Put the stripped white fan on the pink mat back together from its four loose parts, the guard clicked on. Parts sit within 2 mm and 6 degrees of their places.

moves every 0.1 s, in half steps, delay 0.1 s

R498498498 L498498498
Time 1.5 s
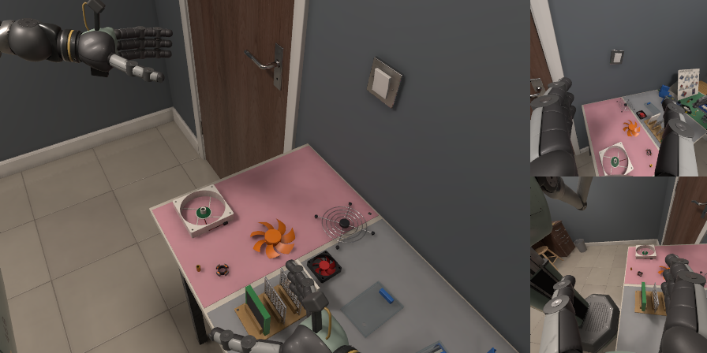C546 R500642320436534569575506566126t500425645i523574647m500574647r477574647e502627207 L450607430598518505506491401126t500576645i523426647m500426647r477426647e323641416

Li500498499r500498499
Li500490495r500490495
Li500486493r500486493
Li500480489r500480489
Li500485491r500485491
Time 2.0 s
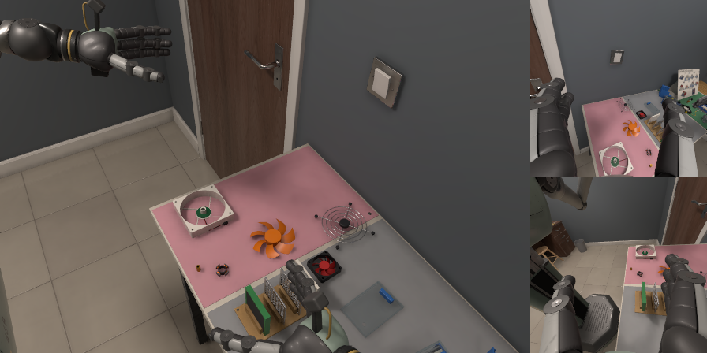C546 R500642320436534569575506566126t500425645i523574647m500574647r477574647e502627207 L450607430598518505506491401126t500576645i523416642m500426647r477416642e323641416

Li500487491r500487491
Li500491492r500491492
hold
Li500496497r500496497
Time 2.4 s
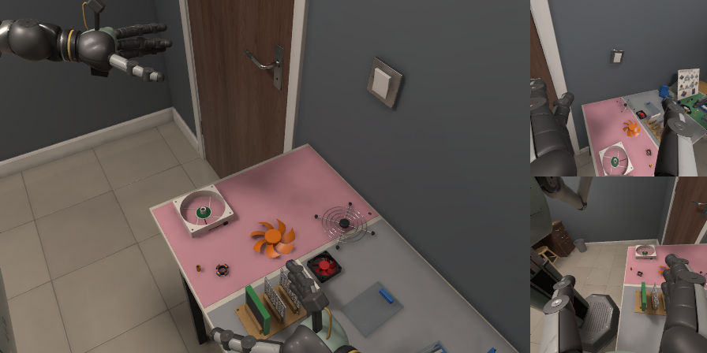C546 R500642320436534569575506566126t500425645i523574647m500574647r477574647e502627207 L450607430598518505506491401126t500576645i523400631m500426647r477400631e323641416

L500504496494500497500t500496500m500504500
L505510494486502495500t500493500m500508500
L513518489477504492500t500490500m500510500
L522526484467506491500t500489500m500510500
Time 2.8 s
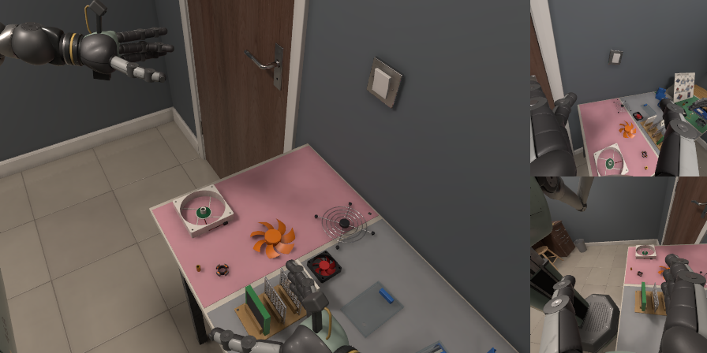C546 R500642320436534569575506566126t500425645i523574647m500574647r477574647e502627207 L451608429599516502505484401121t500571645i523397629m500432647r477397629e323643415

L531530473459508488500t500490500m500510500
L542530460455512485500t500492500m500511500
L552526447455518484500t500494500m500511500
L556518437455522484500t500494500m500511500
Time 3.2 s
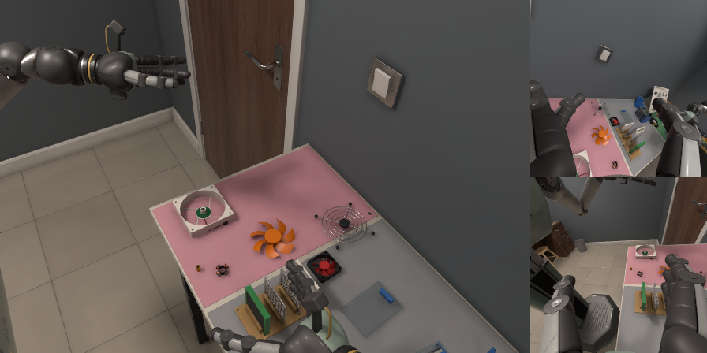C546 R500642320437534569575506566126t500425645i523574647m500574647r477574647e502627207 L459614423599506491495454411098t500560646i523397629m500444647r477397629e326650412

L549524436470518497500t500494499m500511498
L534542441490510517500t500493499m500511493
L521558448507504535500t500492499m500511489
L513568455516502544500t500492499m500511486
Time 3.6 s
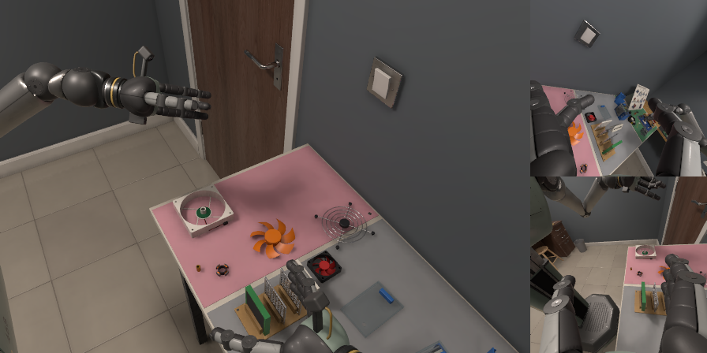C546 R500642320436534569575506566126t500425645i523574647m500574647r477574647e502627207 L469622410598507480489440421076t500553645i523397629m500459643r477397629e332653414

L510568461520504542500t500491497m500510490
L507556471517504536500t500491493m500506494
L507550473513502531500t500491491m500504498
L505548474511502529500t500490488m500504500e552454539
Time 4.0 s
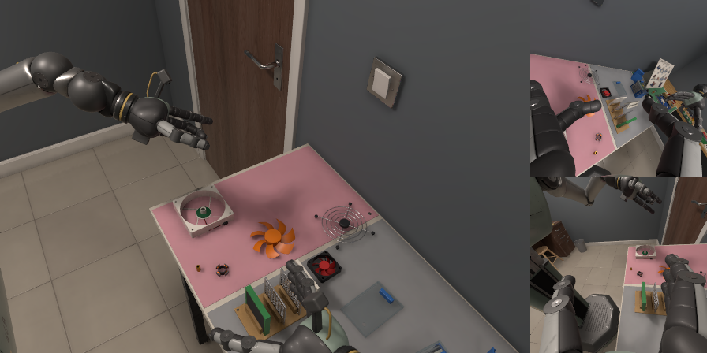C546 R500642320437534569575506566126t500425645i523574647m500574647r477574647e501627207 L472637402591538481503449414055t500543641i523397629m500470631r477397629e336636427

L503546474511502529500t500490489m500503500e573488529
L505544474511504529500t500490493
L507548473513504531500t500493500i500501501m500512495r500501501
L509558467514506538500t500504503i500500499m500501500r500500499
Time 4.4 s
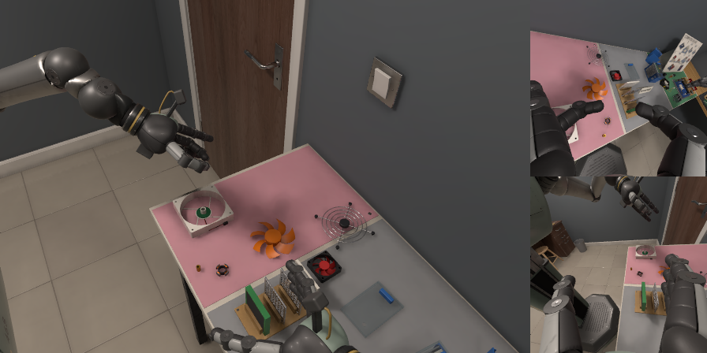C546 R500642320436534569575506566126t500425645i523574647m500574647r477574647e502627207 L473648397580558484512458410040t500531629i523397629m500473631r477397629e349631434

L510564461514508540500t500503500e642506508
L510562461514508540500t500499498i500499499r500499499e630480509
L507556467514506538500t500495497i500499499m500508496r500499499e611444513
L507554469515506536500t500503500i500497497m500499500r500497497e599422512
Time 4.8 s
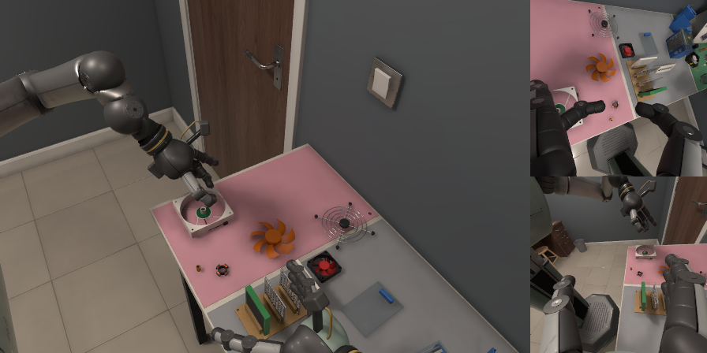C546 R500642320436534569575506566126t500425645i523574647m500574647r477574647e501627207 L475662390559579487518471406039t500531630i523400632m500475631r477400632e375632437

L507560467512508539500t500501500e608410501
L508566465512508541500t500498500m500496502e616418485
R498500500 L508572463514508546500i500497498m500497501r500497498e626428468
L508576461513510548500t500497499e636440447
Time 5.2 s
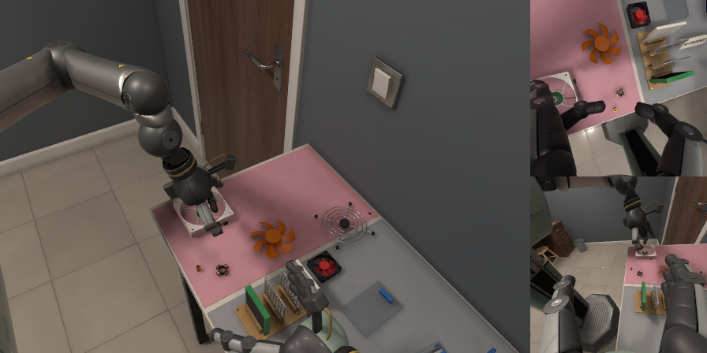C546 R500642320436534569575506566126t500425645i523574647m500574647r477574647e501627207 L477676383533594493519486403037t500530629i523401632m500475630r477401632e398615438

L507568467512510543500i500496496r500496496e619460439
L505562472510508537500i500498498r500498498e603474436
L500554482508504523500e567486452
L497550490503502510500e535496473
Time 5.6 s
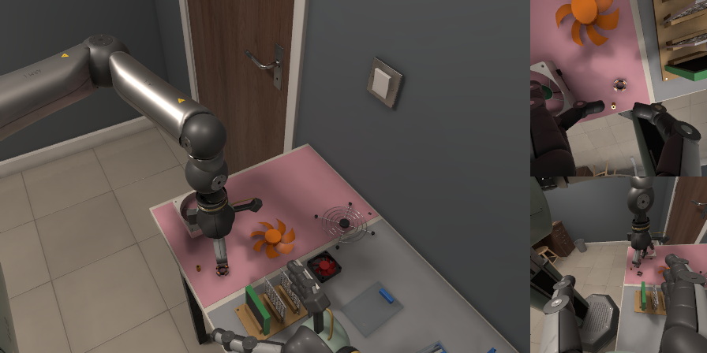C546 R500642320436534569575506566126t500425645i523574647m500574647r477574647e501627207 L478691376502600500516499401037t500528629i523398629m500474631r477398629e423605426

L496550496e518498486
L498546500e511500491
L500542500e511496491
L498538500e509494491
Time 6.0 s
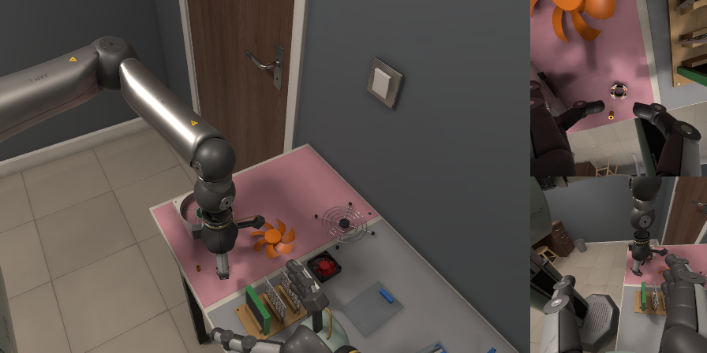C546 R500642320436534569575506566126t500425645i523574647m500574647r477574647e501627207 L478702375499600500515500401037t500528629i523397629m500474631r477397629e428604422

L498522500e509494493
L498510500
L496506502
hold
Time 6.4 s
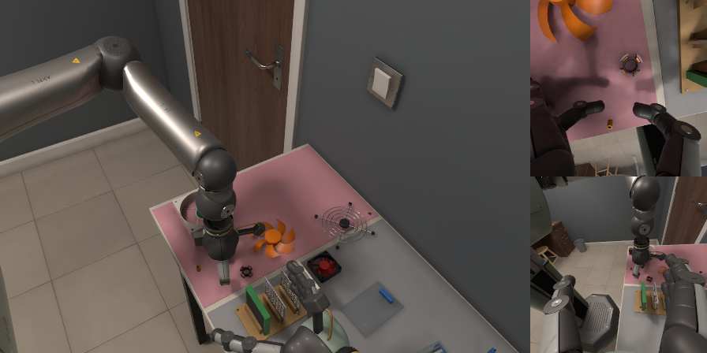C546 R500642320436534569575506566126t500425645i523574647m500574647r477574647e501627207 L478706375500600500515500401037t500528629i523397629m500474631r477397629e430603420

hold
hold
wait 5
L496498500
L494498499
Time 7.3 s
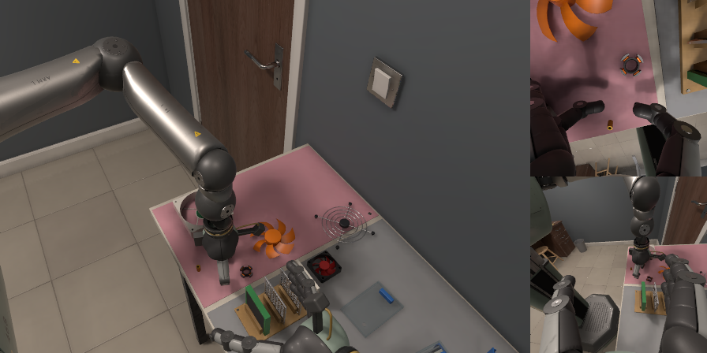C546 R500642320436534569575506566126t500425645i523574647m500574647r477574647e501627207 L478706375500600500515500401037t500528629i523397629m500474631r477397629e430603421

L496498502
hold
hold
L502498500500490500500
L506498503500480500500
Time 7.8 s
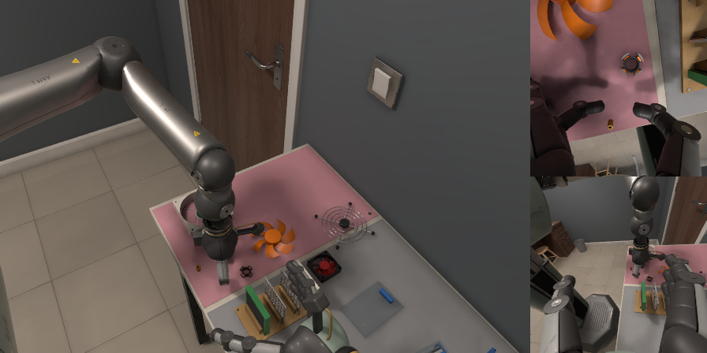C546 R500642320436534569575506566126t500425645i523574647m500574647r477574647e501627207 L478706375500600500515500401037t500528629i523397629m500474631r477397629e430603421

L512500503500472500500
L514500503500466498500
L516498504500462498500
L516498504500460500500
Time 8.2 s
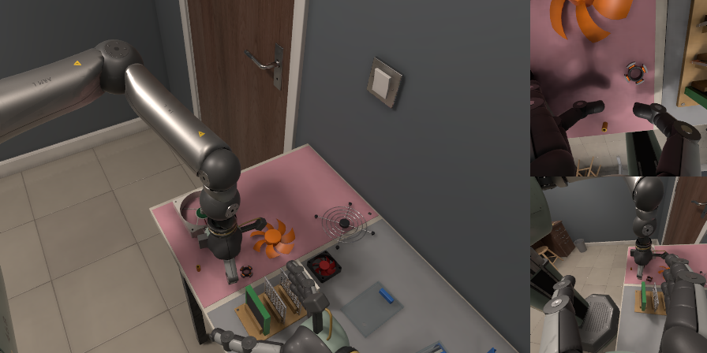C546 R500642320436534569575506566126t500425645i523574647m500574647r477574647e501627207 L481706376500600500534500406037t500528629i523397629m500474631r477397629e431605420

L516500504498462500500
L516500504498462500500
L516498506500462498500e511502491
L514498503500464498500e513488489
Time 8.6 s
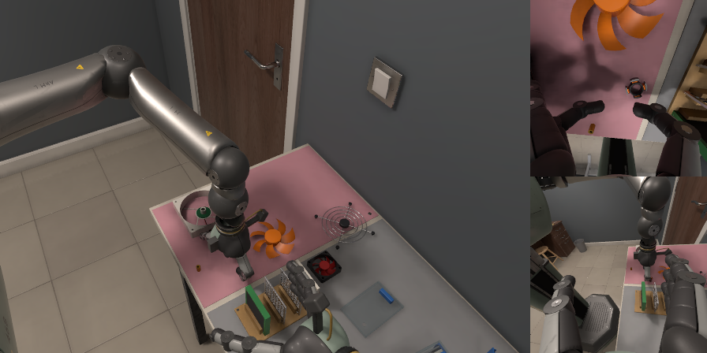C546 R500642320436534569575506566126t500425645i523574647m500574647r477574647e501627207 L485707377500600500560500420037t500528629i523397629m500474631r477397629e432607419

L514498499500466500500e511488487
L515498495500470500500e514498485
L515500489500480500500
L518498484
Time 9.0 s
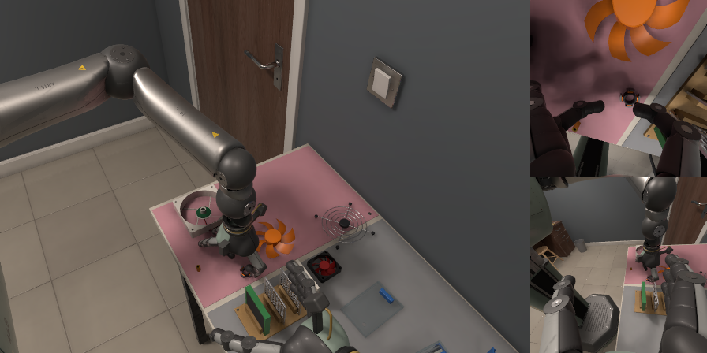C546 R500642320436534569575506566126t500425645i523574647m500574647r477574647e501628207 L488707377500600500579500438037t500528629i523397629m500474631r477397629e434605416

L511498487
hold
hold
L496500502
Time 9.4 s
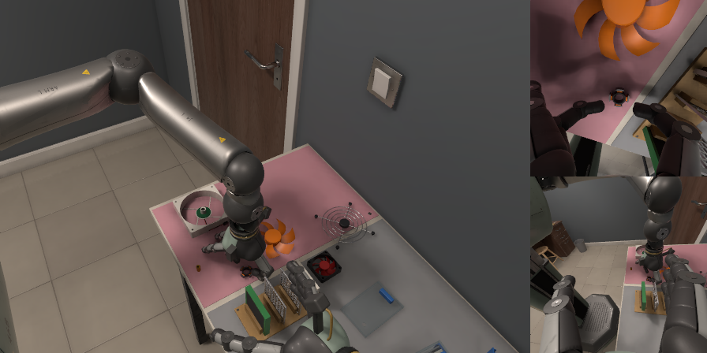C546 R500642320436534569575506566126t500425645i523574647m500574647r477574647e501628207 L491707374500600500581500441037t500528629i523397629m500474631r477397629e437606414

hold
hold
hold
L498506500
L496516500500502500500
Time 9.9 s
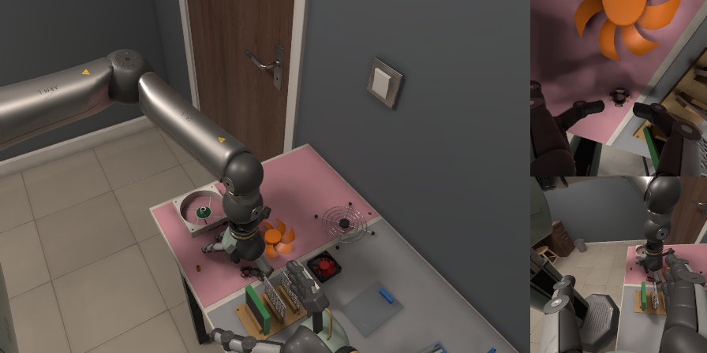C546 R500642320436534569575506566126t500425645i523574647m500574647r477574647e501628207 L491707374500600500580500441037t500528629i523397629m500474631r477397629e437606414

L496520500
L498520500
L498520500
L498516500
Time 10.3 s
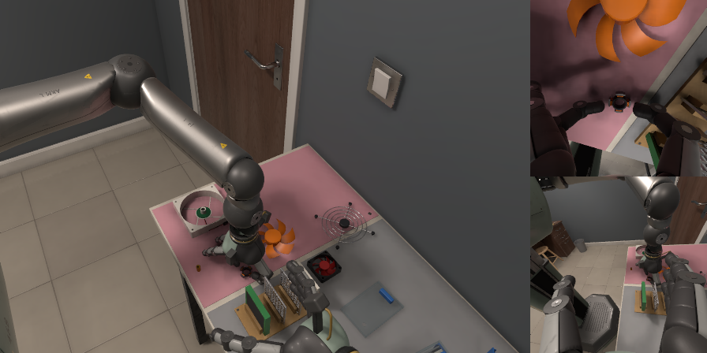C546 R500642320436534569575506566126t500425645i523574647m500574647r477574647e501628207 L491711374500600500580500440037t500528629i523397629m500474631r477397629e437608413

hold
Lt500500501
hold
L498504502
Lm500500502
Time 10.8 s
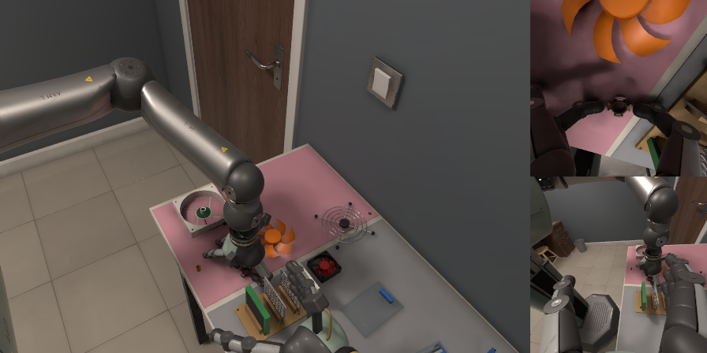C546 R500642320436534569575506566126t500425645i523574647m500574647r477574647e501628207 L491712374500600500580500440037t500528628i523397629m500473630r477397629e438609413

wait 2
Lt500497500m500503501
Lt500495501m500504501
hold
L496502500t500496500m500504501
Lm500504501
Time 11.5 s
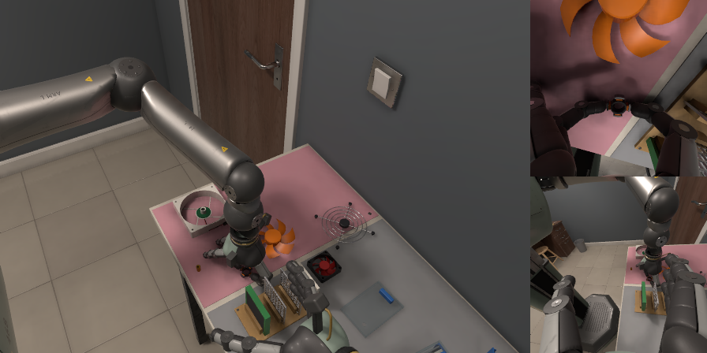C546 R500642320436534569575506566126t500425645i523574647m500574647r477574647e501628207 L491712374500600500580500440030t500524629i523397629m500477630r477397629e437609413

L496504502t500502500m500500501
Lt500500499i500502501m500503499r500502501
Lt500499499i500506505m500505498r500506505
L496500500i500506505m500504499r500506505
L496490500t500497499i500506505m500504499r500506505
L498478500i500506505m500504499r500506505
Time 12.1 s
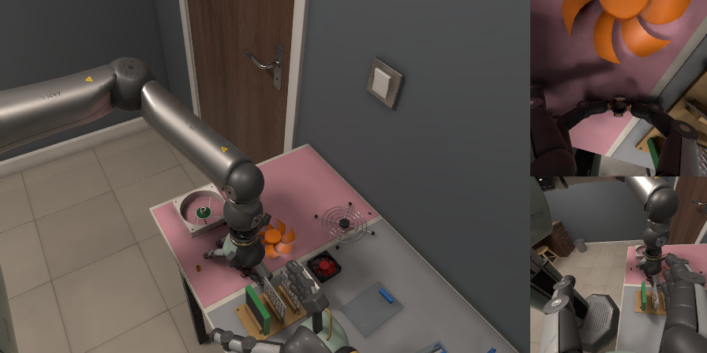C546 R500642320436534569575506566126t500425645i523574647m500574647r477574647e501628207 L491712374500600500580500440028t500525628i523400631m500479629r477400631e437609413

L498458502i500506505r500506505
Re502500504 L496442504i500507505r500507505e495454508
L484446519500504500500i500507504r500507504e488444515
L472458537500510500500i500506504m500505499r500506504e473456527
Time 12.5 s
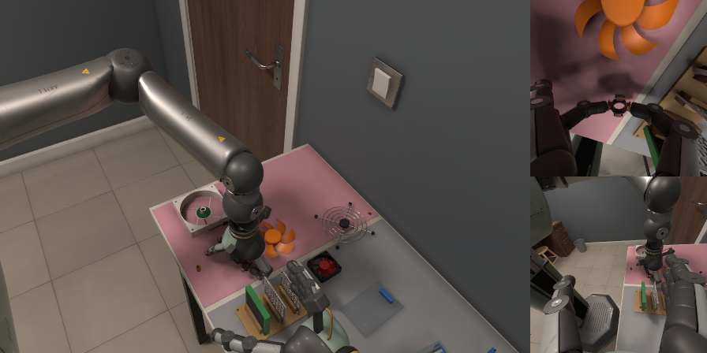C546 R500642320436534569575506566126t500425645i523574647m500574647r477574647e501627207 L491705374500600500580500440028t500524628i523407637m500479630r477407637e437604414

L458478560500514500500i500506503r500506504e453474546
L448492577500518500500i500506503r500506504
L443498587500520500500t500497499i500504502r500504502
L441498585500520500500
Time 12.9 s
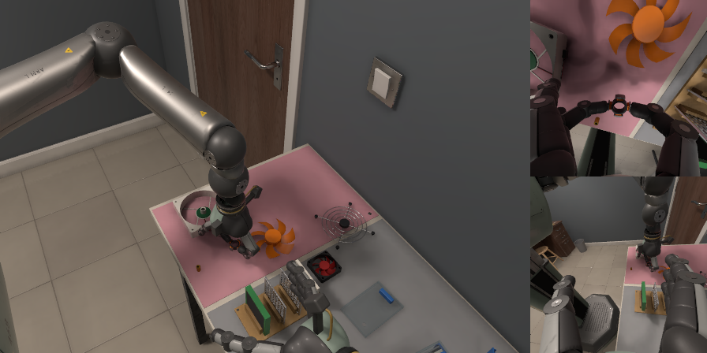C546 R500642320436534569575506566126t500425645i523574647m500574647r477574647e501628207 L483699386500600500574500432028t500524628i523415642m500479630r477414642e427596423

L441498585500522500500i500501501
L441500585500522502500m500505498r500501500
L444500583500520502500
L448500577502518500500
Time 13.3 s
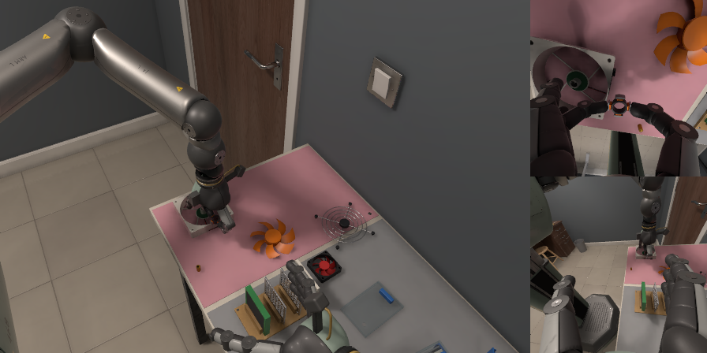C546 R500642320436534569575506566126t500425645i523574647m500574647r477574647e501628207 L471699404500600500562500421028t500524628i523417643m500479630r477417643e411595433

L460508560502514500500
L470518541500510500500
L484526522
L493528509
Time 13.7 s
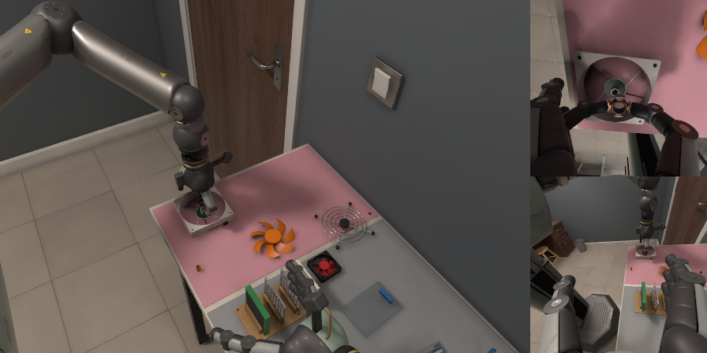C546 R500642320436534569575506566126t500425645i523574647m500574647r477574647e501628207 L462701417500600500553500415028t500524628i523417643m500479630r477418643e400595438

L498520502502500500500
L498510498
hold
hold
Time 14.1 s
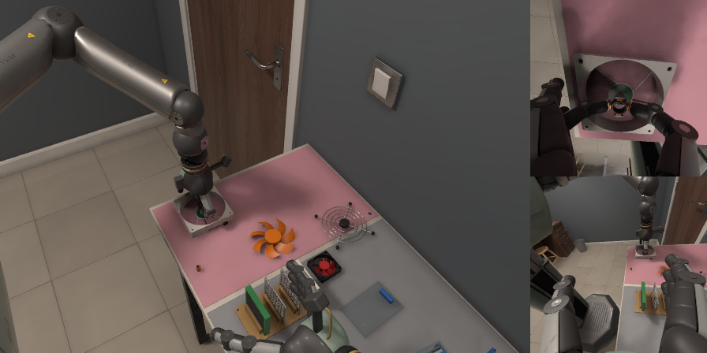C546 R500642320436534569575506566126t500425645i523574647m500574647r477574647e501628207 L461706419500600500552500415028t500524628i523417643m500479630r477418643e400598438

L498500500
hold
hold
hold
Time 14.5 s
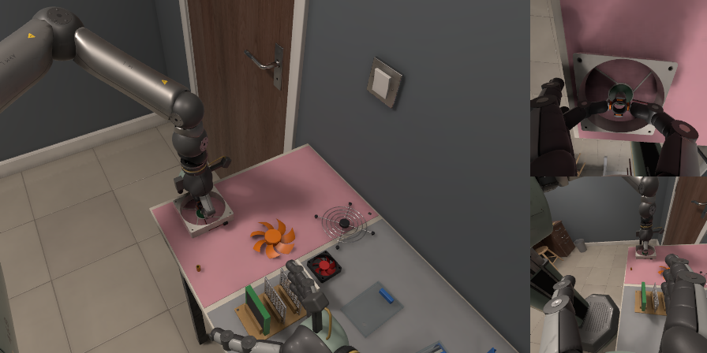C546 R500642320436534569575506566126t500425645i523574647m500574647r477574647e501628207 L461706418500600500552500415028t500524628i523417643m500479630r477418643e400598438

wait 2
L500500498500502500500
L502502498
L502506498
L500510500
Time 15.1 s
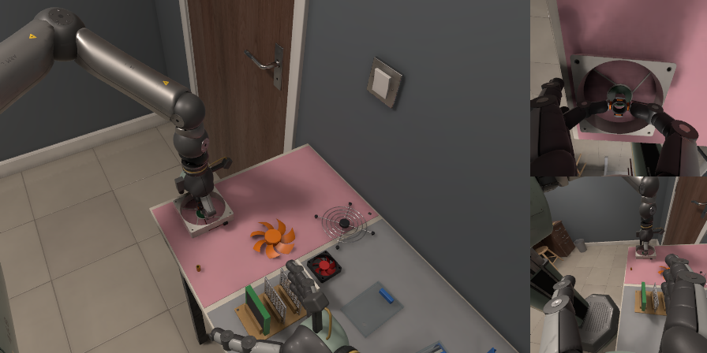C546 R500642320436534569575506566126t500425645i523574647m500574647r477574647e501628207 L462707418500600500552500414028t500524628i523417643m500479630r477418643e401598438

L498512500
L498510500
L498508500
L498506500
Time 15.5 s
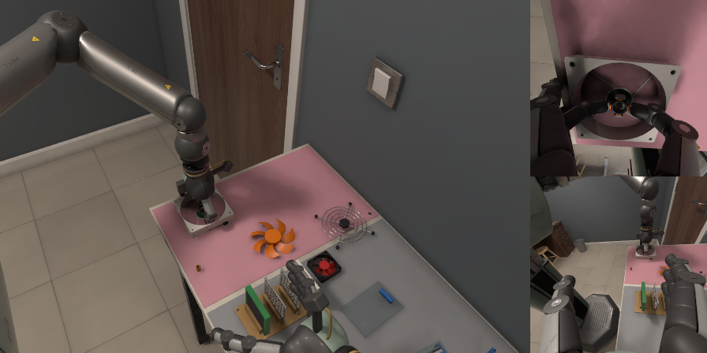C546 R500642320436534569575506566126t500425645i523574647m500574647r477574647e501628207 L462709418500600500552500414028t500524628i523417643m500479630r477418643e401599437

hold
hold
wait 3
L496500498500500500500t500499500m500503499
Lt500501500m500501500
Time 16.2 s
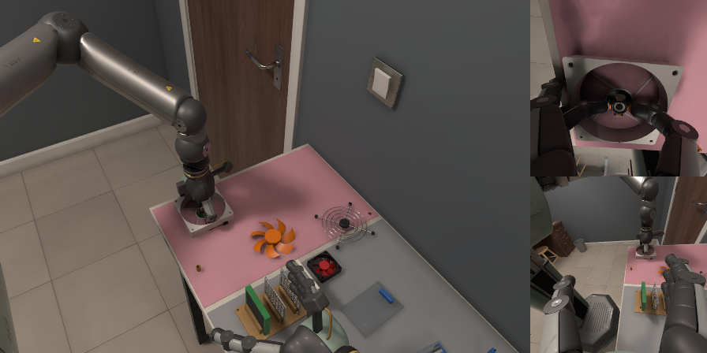C546 R500642320436534569575506566126t500425645i523574647m500574647r477574647e501628207 L462710418500600501552501414028t500524628i523417643m500479630r477417642e402600437

L498500500m500499500
hold
Lt500501500m500499500
Lt500502500m500498500
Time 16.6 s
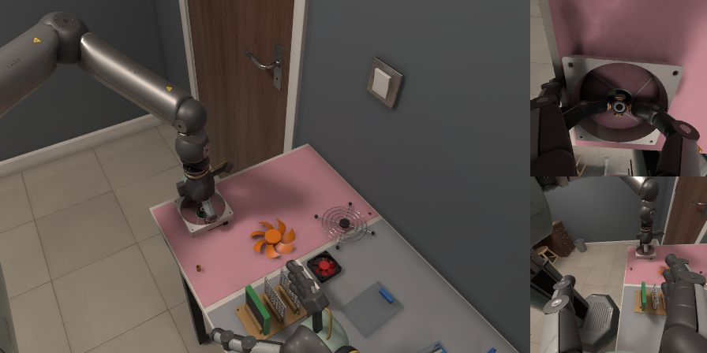C546 R500642320436534569575506566126t500425645i523574647m500574647r477574647e501628207 L462710418500600501552501414030t500526629i523417643m500478631r477417642e402600437

hold
Lt500501500
L498494500
L498484500
L498470500i500497498r500497498
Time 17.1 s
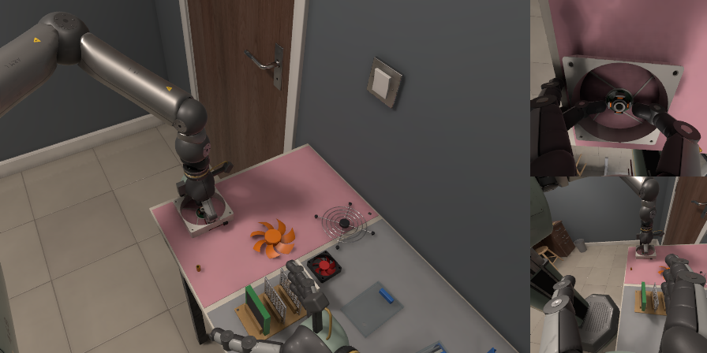C546 R500642320436534569575506566126t500425645i523574647m500574647r477574647e501628207 L462710418500600501552501414033t500527628i523417643m500476631r477417642e402600437

L496458498i500489493r500489494
L498456498i500487491m500499500r500488492
L498466500i500487491r500488492
L498478500i500490493r500490492
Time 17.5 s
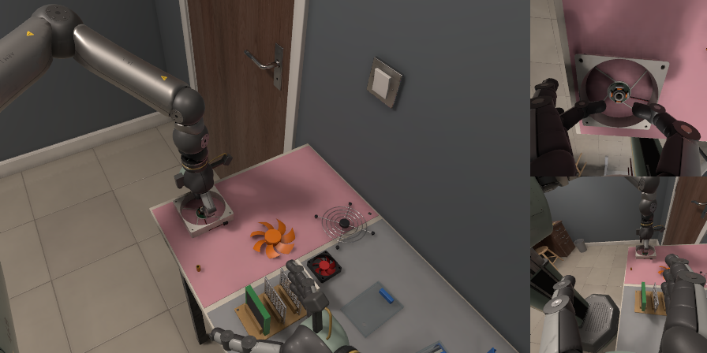C546 R500642320436534569575506566126t500425645i523574647m500574647r477574647e501628207 L462702418500600501552501414034t500527628i523409638m500476631r477409638e400596438

Li500493495r500492494
Li500496496
Li500498498r500497498
hold
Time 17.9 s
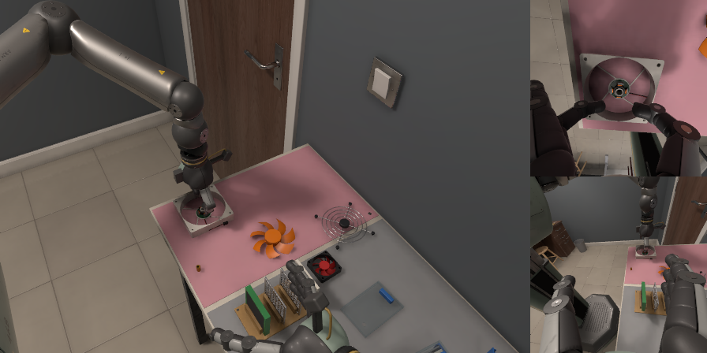C546 R500642320436534569575506566126t500425645i523574647m500574647r477574647e501628207 L462700418500600501552501414034t500527628i523399630m500475631r477399630e399595438

Li500496496
Li500496496
Lt500501503m500498502
Lt500511511m500488510
Lt500528517m500470516
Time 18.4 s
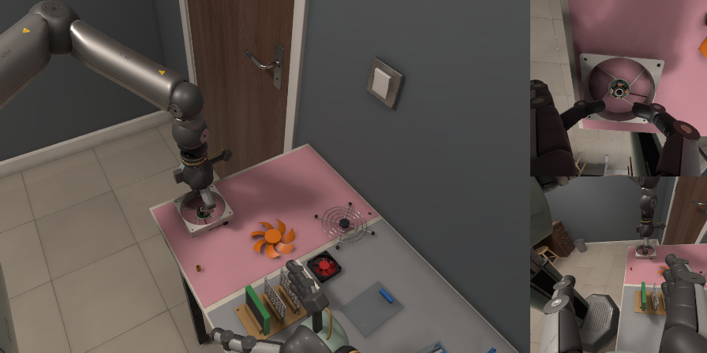C546 R500642320436534569575506566126t500425645i523574647m500574647r477574647e501628207 L462700418500600501552501414036t500528630i523400632m500474632r477398629e399595438

Lt500541515m500463514
Lt500538507m500467507
Lt500526500m500477500
hold
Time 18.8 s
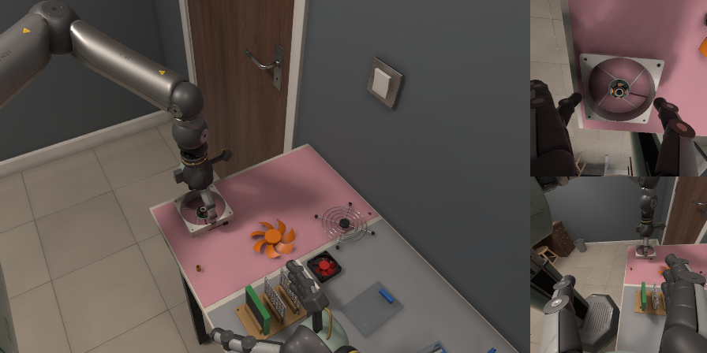C546 R500642320436534569575506566126t500425645i523574647m500574647r477574647e501628207 L462700418500600501552501414116t500568647i523400632m500434648r477398629e399595438

Lm500495499
hold
L498490498t500497500i500497497m500504500
L499476494t500493500m500508500
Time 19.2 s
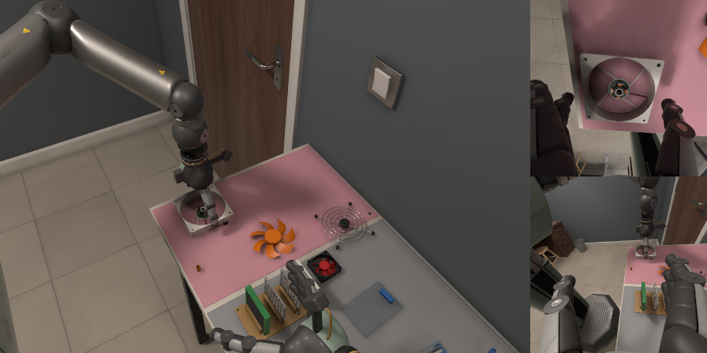C546 R500642320436534569575506566126t500425645i523574647m500574647r477574647e501628207 L462700418500600501552501414126t500575645i523400632m500426647r477398629e399595438

L498470478502498496500t500491500m500510500
L499474452509494491500t500490499i500497497m500510499
L497484427514490485500t500491499m500510499
L499492407514488481500t500492500m500511500
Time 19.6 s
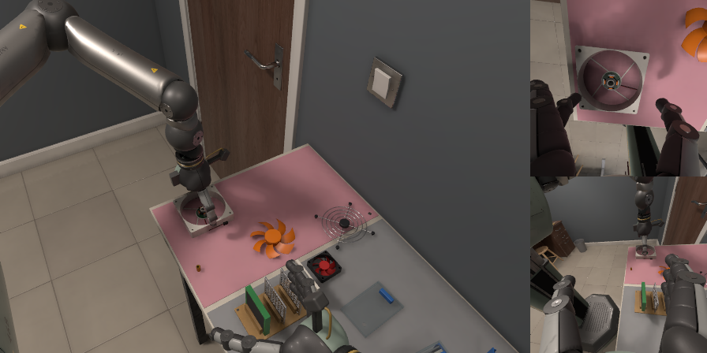C546 R500642320436534569575506566126t500425645i523574647m500574647r477574647e501628207 L462694411504600505554502416108t500564645i523401632m500438647r477398629e399593438

L500498396516486479500t500493500m500511500
L501500394516484478500t500494500m500511500e589494459
L500500401514486479500t500493500m500512500e607474436
L499502407514486481500t500493499m500512500e619464415
